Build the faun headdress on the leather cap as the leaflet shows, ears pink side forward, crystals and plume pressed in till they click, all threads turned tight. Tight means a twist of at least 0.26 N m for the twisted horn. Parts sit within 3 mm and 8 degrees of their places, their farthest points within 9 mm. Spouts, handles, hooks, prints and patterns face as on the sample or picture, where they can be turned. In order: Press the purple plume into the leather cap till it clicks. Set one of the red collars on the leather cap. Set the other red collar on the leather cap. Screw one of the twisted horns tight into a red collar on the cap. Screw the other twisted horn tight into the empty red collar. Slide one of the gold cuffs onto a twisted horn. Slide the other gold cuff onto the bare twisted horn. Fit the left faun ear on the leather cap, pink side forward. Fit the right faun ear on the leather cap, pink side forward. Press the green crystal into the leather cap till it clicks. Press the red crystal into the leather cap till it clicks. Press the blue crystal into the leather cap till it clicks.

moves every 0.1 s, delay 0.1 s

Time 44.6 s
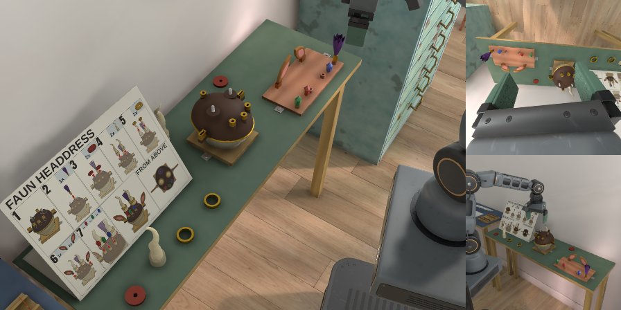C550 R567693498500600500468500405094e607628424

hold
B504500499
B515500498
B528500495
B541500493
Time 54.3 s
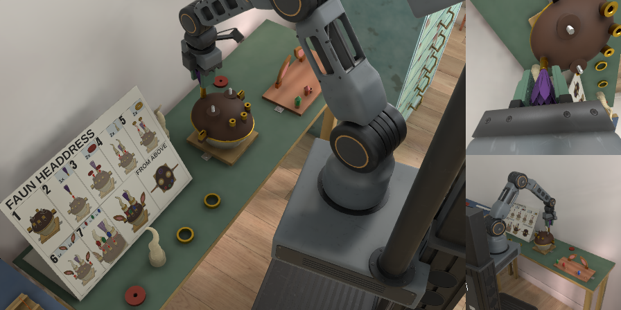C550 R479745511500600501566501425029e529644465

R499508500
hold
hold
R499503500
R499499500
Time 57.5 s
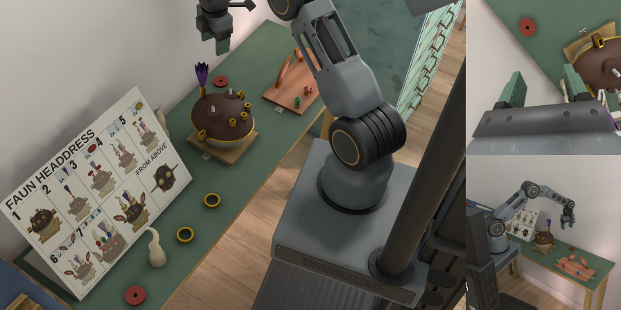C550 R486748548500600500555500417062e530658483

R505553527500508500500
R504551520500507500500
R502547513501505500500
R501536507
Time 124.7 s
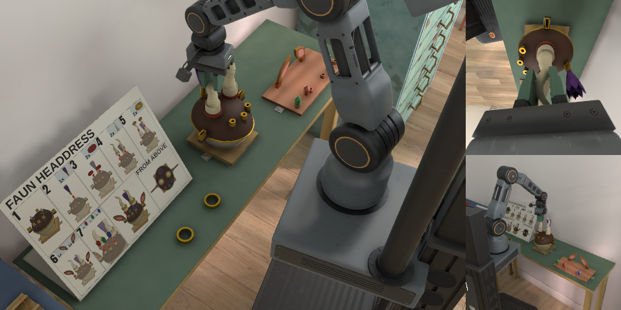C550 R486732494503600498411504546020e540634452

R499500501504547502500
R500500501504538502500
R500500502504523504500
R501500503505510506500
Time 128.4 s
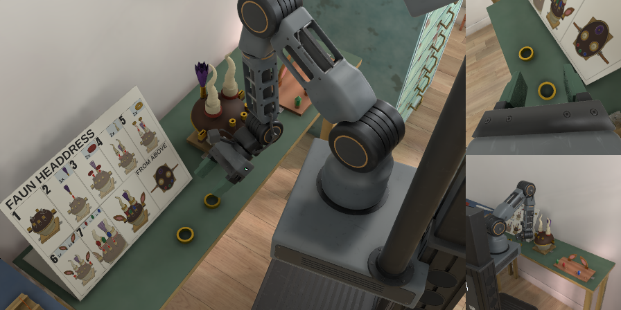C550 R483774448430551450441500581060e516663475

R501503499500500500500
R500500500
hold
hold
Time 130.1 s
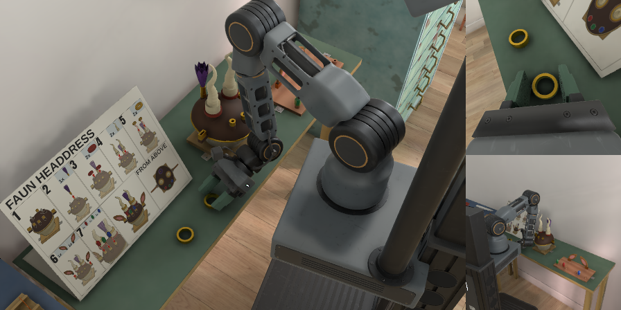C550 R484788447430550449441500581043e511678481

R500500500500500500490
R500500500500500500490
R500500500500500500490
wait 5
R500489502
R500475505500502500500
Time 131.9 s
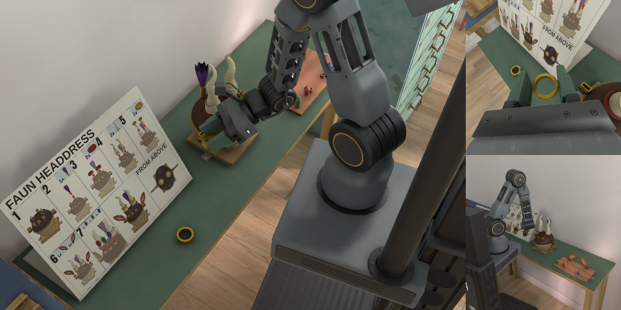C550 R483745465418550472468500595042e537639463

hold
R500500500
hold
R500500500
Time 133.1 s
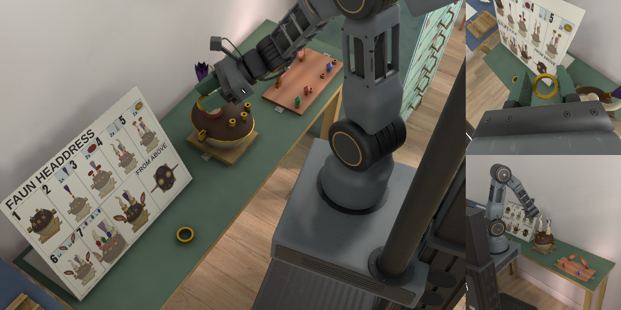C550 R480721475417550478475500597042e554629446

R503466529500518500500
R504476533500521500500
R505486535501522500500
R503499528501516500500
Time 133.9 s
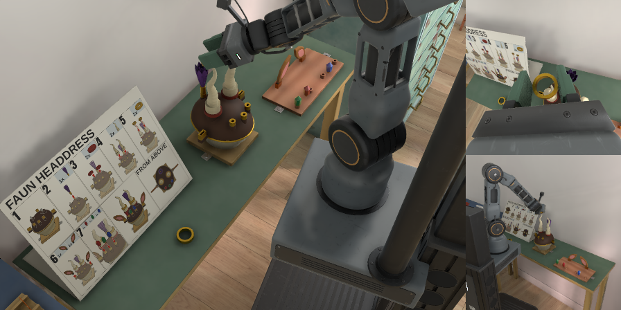C550 R482710495415550514516500599042e561628436

hold
R501510500
R502521500
R501527500
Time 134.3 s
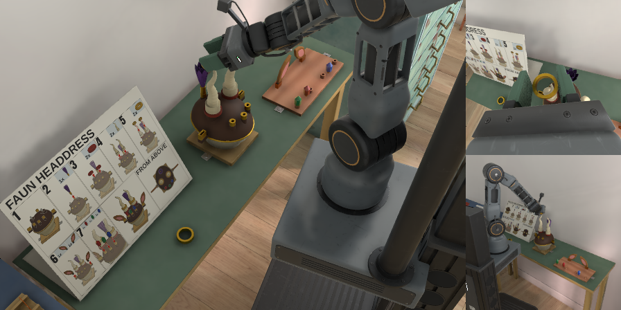C550 R483714495415550513515500599042e559628440

R500528500
R500528500
R501529500
R500529500
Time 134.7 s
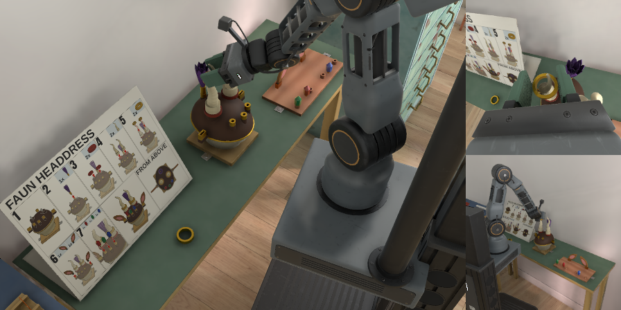C550 R483726495415550513515500599042e554630447

R500527500
R500522500
R500518500
R500516501
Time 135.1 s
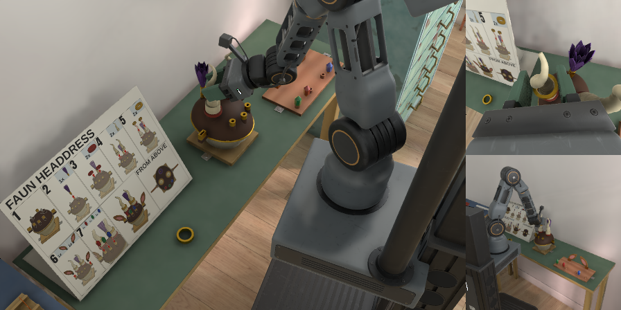C550 R483737495415550513515500599042e547634458

R500514500
R500511500
R500508500
R500505500
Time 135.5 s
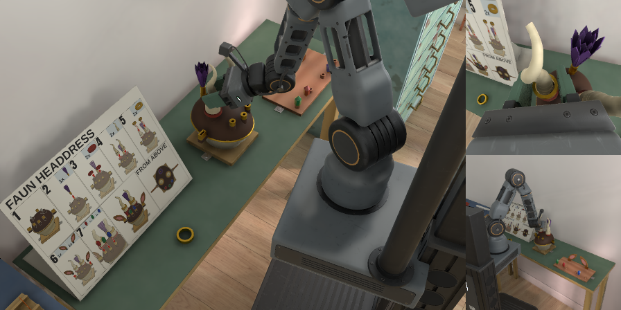C550 R483743495415550513515500599042e543637463

hold
hold
R500501500500500499514
hold
hold
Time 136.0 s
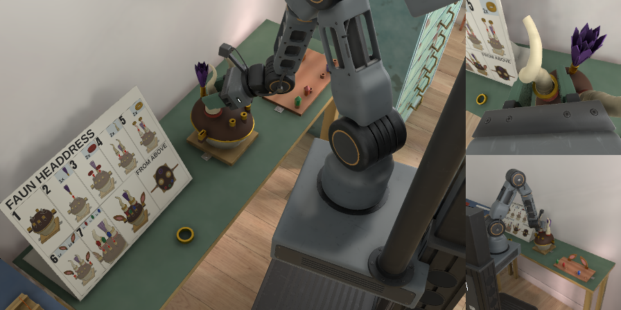C550 R483743495415550513515500599042e543638464

hold
hold
R500500500
hold
hold
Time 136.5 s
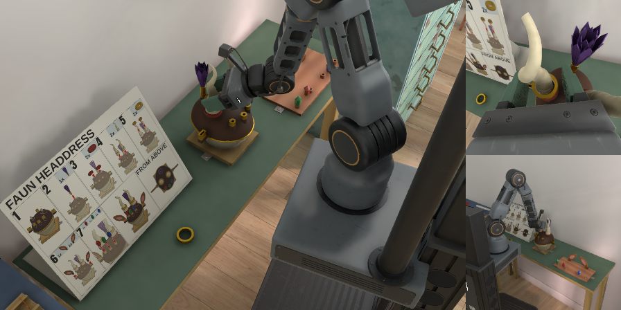C550 R483743495415551513515500599056e543638464

R509493498
R516485497501500501500
R510475498504499505500
R497466501507497509500
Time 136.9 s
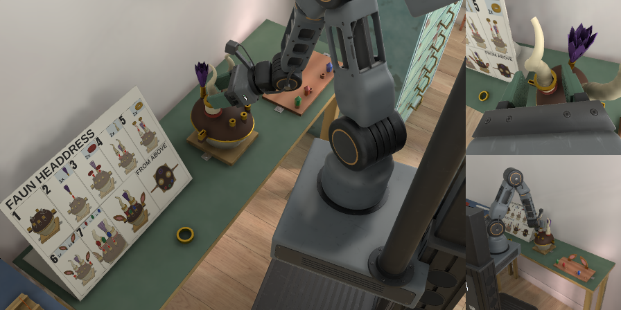C550 R487739494414549514515499599056e546636461

R486455501511495513500
R481446499514494516500
R479441495516493518500
R480442491516492518504
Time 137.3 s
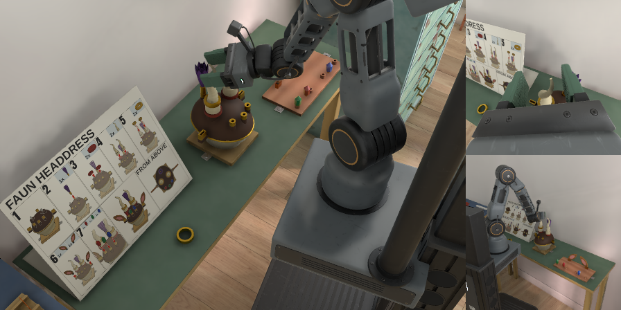C550 R479714494404523513509480598056e553630449

R480445484516491517500
R479450475515490515500
R479468464512487510500
R480490455509485504500
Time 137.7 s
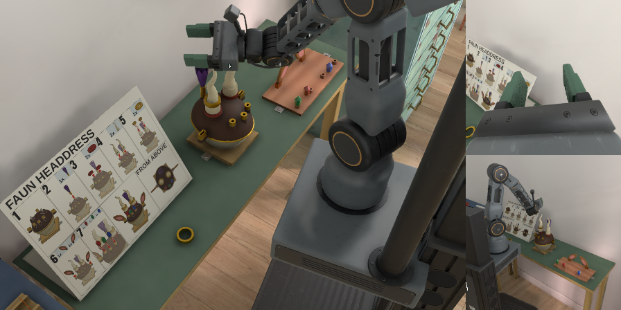C550 R471695485400502503502462593060e556629442

R482514452504484498500
R485532452500484493500
R489543456498486490500
R493549459497488488500
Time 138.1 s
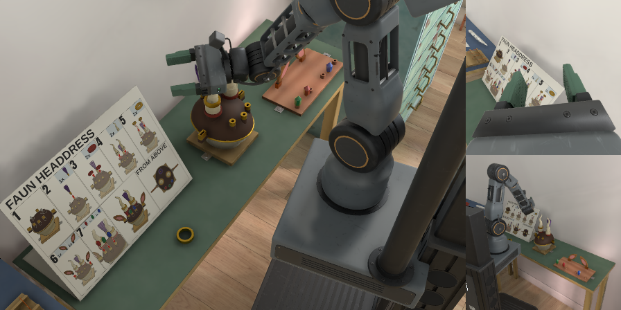C550 R464702465402507480479459589060e553629442

R496553462496488486500
R499554465495489486500
R501555467495490486500
R503554468496490485500
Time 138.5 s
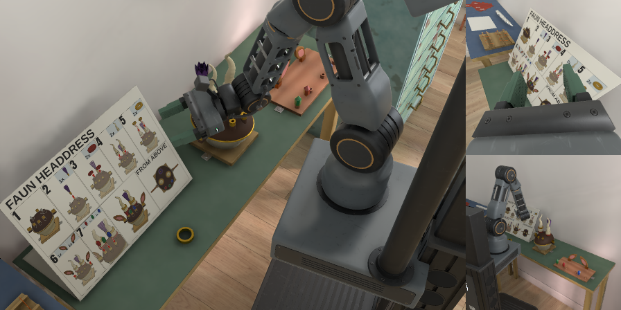C550 R463726448410524463457471585060e538634449

R504555469496490486500
R505556471496491487500
R506556472497491487500
R507555473498491487500
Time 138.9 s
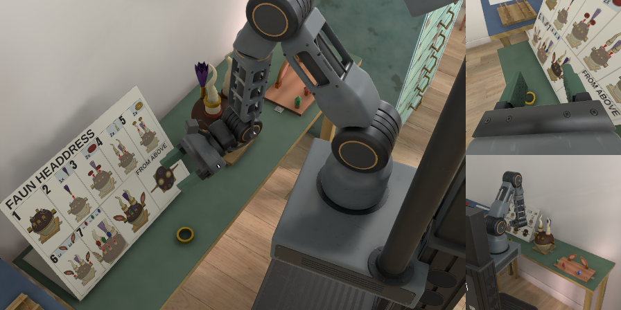C550 R465751434424539449440487579060e520645453

R508552475499491489500
R507546479499492491500
R505534485500495494500
R503521491500497497500
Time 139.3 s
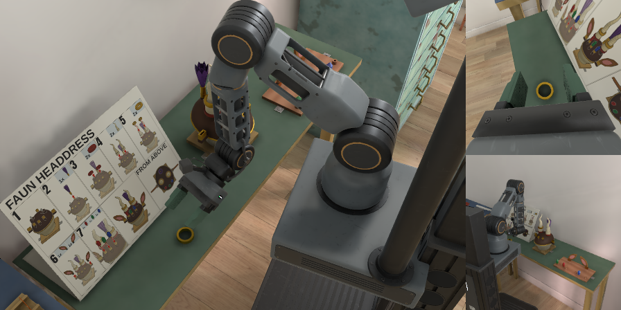C550 R468774423438549439429499570060e502664453

R501510496500498498500
hold
hold
hold
R500508500
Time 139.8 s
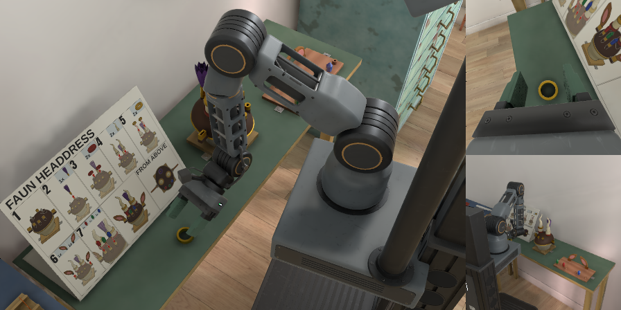C550 R468777422440550437428500569060e501666453

R500516500
R500520501
R500520501500500500492
R500516500
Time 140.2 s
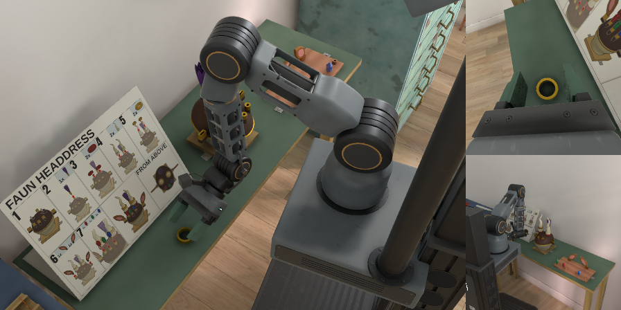C550 R468783422440550437428500569060e498672454

R500511500
R500505500
hold
hold
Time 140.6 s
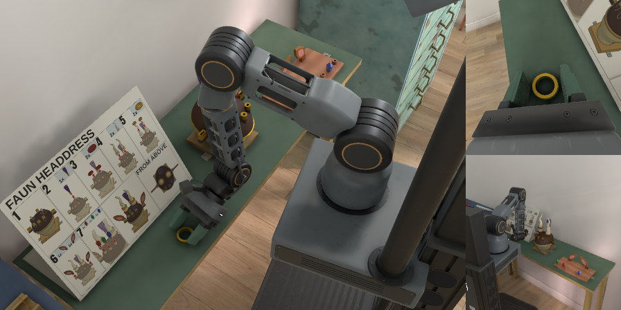C550 R468788422440550437428500569052e496677455

R500500500500500500460
R500500500500500500460
R500500500500500500460
R500500500500500500490
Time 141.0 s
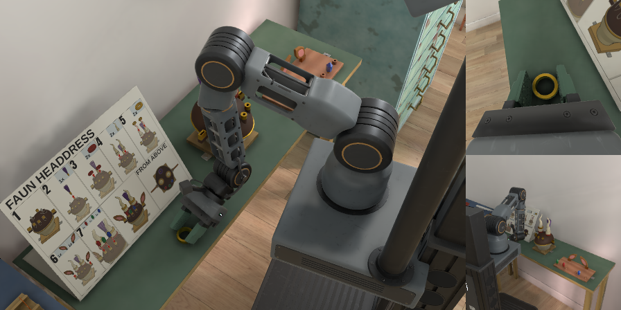C550 R468788422440550437428500569042e496677455

R500500500500500500490
R500500500500500500490
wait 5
R502488502
R506475504
R514463512500501500500
R521455520
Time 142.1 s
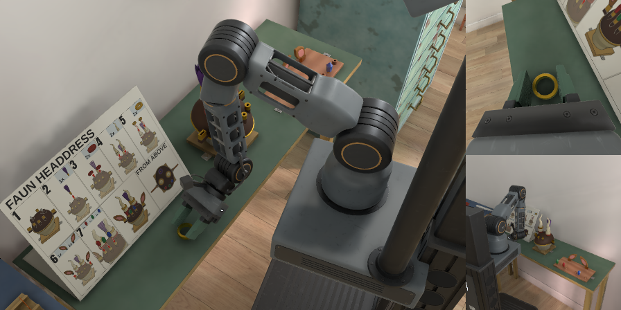C550 R470782423440550438428500569041e498672455

R524453525
R525455529500501500500
R525456533
R524456535499501500500
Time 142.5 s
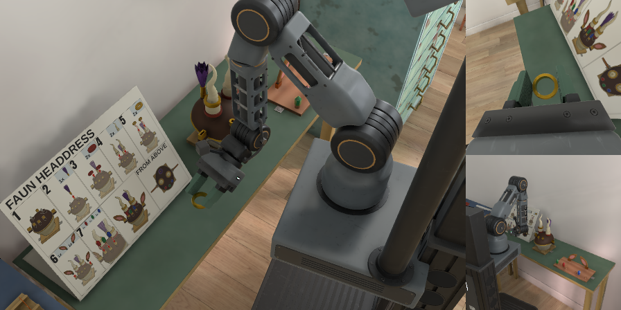C550 R480762434439550439429500571041e516652461

R521458537499501500500
R519459539500501500500
R516460542500501500500
R515460544500501500500
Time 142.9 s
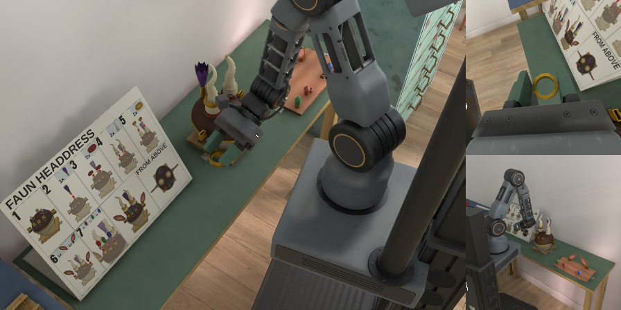C550 R489743450438550440430500572041e540637460

R513461546500501500500
R510462547500501500500
R507464549500501500500
R505465551500501500500
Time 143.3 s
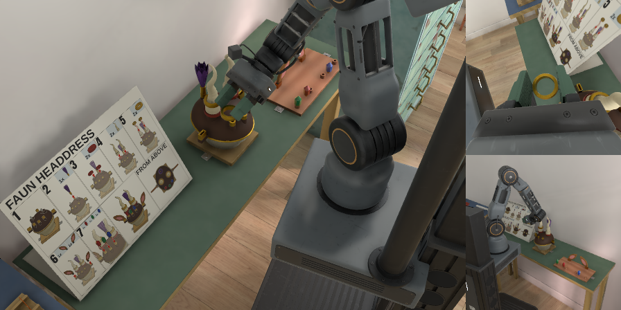C550 R495725471436550441432500573041e552632455

R502467553499502500500
R499471553
R496478551500501500500
R494486546
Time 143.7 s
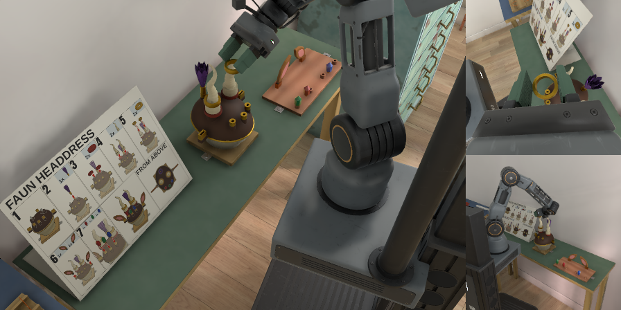C550 R496711494436550442433500575041e554633460

R495498532
R496507518
R497506507
hold
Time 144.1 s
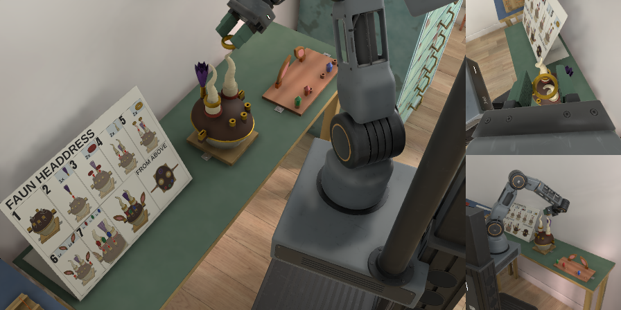C550 R494709508435550442434500575041e552638469

hold
hold
R501511500
R501521500
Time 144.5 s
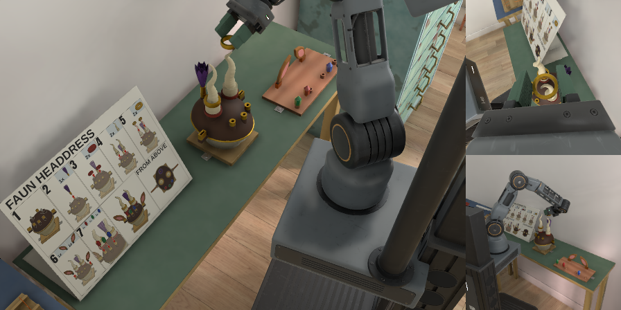C550 R494710509435550443434500575041e551639470

R500527500
R500528500
R500528500
R500529500
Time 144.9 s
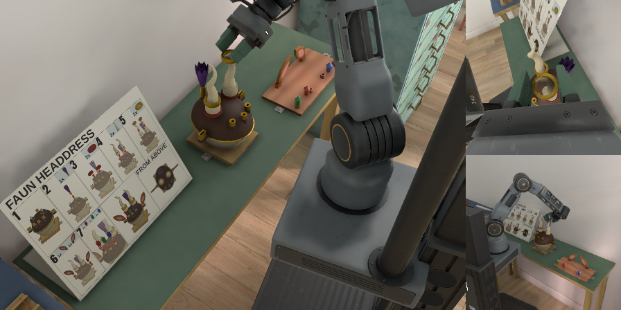C550 R494722509435550443434500575041e550642475

R500529500
R500528500
R500523500
R500518500
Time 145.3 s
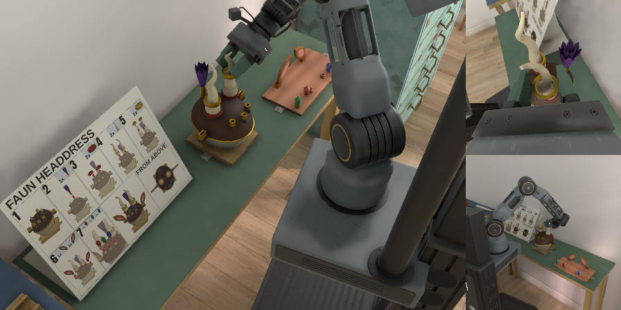C550 R494735508435550443434500575041e547647481

R500515501
R500514501
R500511500
R500508499
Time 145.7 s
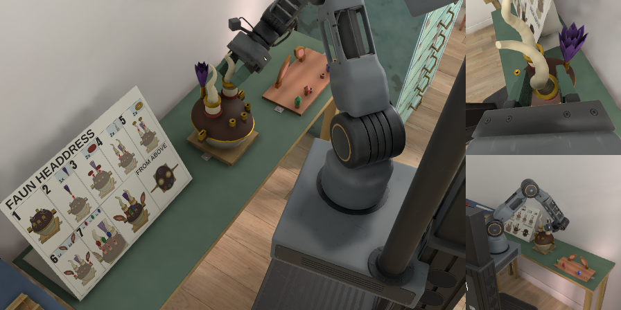C550 R494742509435550443434500575041e546651485

R500505500
hold
R500501500500501499500
hold
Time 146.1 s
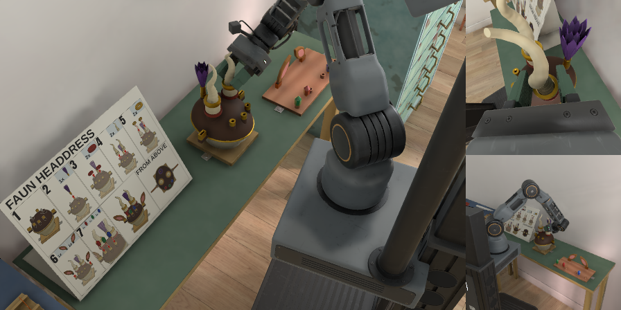C550 R494743508435550443434500575041e546653486

hold
R500501500500500500515
hold
hold
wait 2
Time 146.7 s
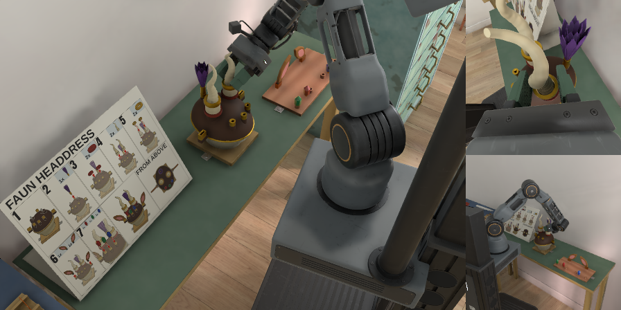C550 R494743509435550443434500575046e546652486

hold
hold
hold
R508492507
R517485515500500499474
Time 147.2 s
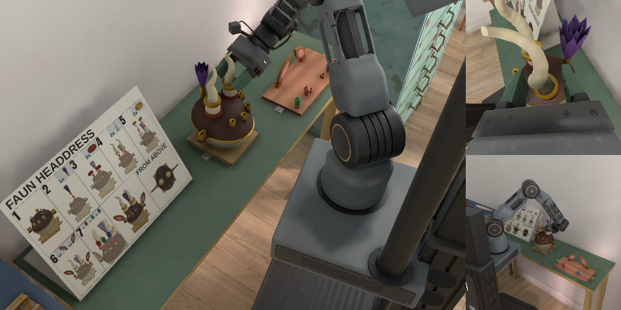C550 R496742510435550443434500575056e547652486

R525488525503499496500
R530497534507497493500
R535506542512495488500
R539513547516494483500
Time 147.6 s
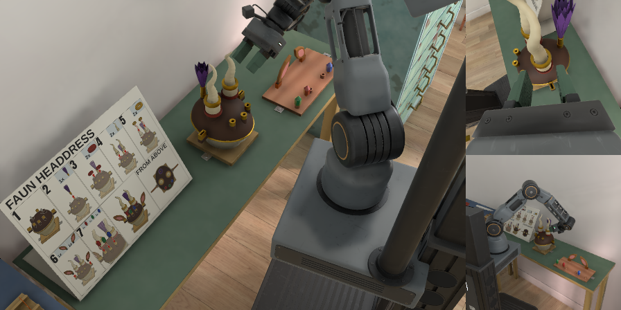C550 R507740522441559445432500573037e551652487

R539518548517494482500
R539520550518494482500
R539521550519494483500
R538521550520494483500
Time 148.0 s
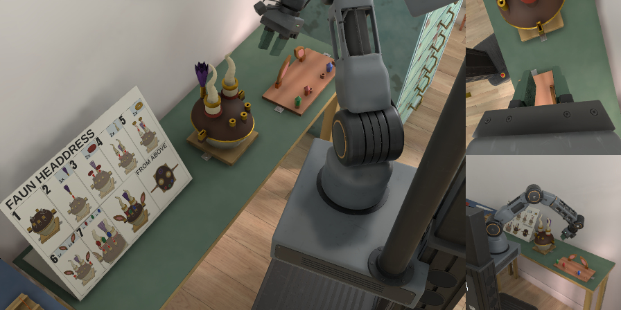C550 R524747544465585460426500567030e554657492

R538523550520494483500
R537524550520494484500
R534525546519495486500
R530524541517495488500
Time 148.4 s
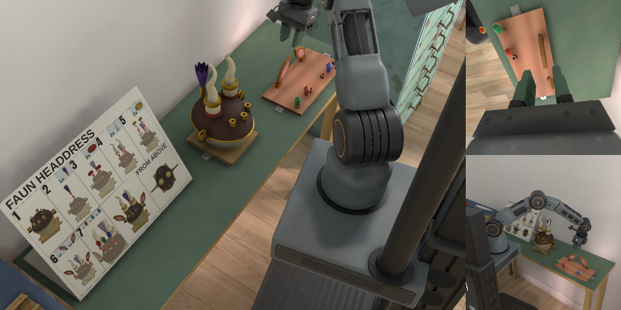C550 R541757565489598485420500560030e556665498

R521521529512496492500
R511517517507498496500
R504510507
R501503501501500499500
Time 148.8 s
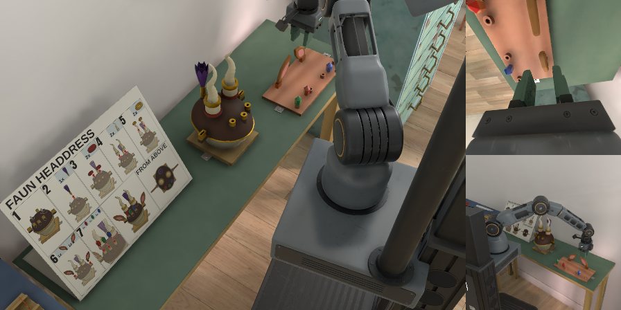C550 R549766576499600500417499556030e558673502

R500500500
hold
R499502500
R498511500
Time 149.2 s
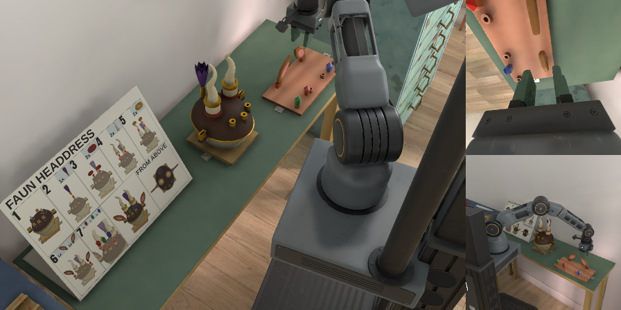C550 R549766576500600500417500556030e558673503

R496522500500499500500
R497530500
R499533500500500500492
R500526500
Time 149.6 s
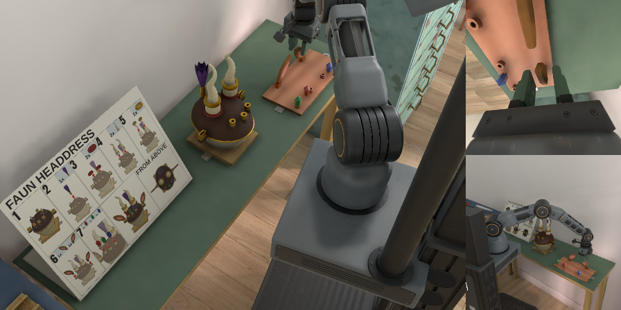C550 R548778576500600500417500556030e557681506

R500516500
R500507500
hold
R500500500
